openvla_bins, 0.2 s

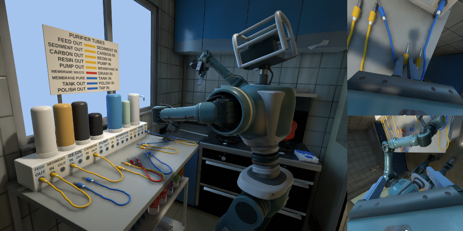R 159 -245 1090, -31 81 -50, 20 57 80, 110. L -58 153 1159, -52 80 29, 21 -21 96, 12. Base. Camera 431, 4 -98 -22

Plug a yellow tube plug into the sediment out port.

128 128 128 128 128 128 255 121 97 107 128 124 128 1 128 128 128
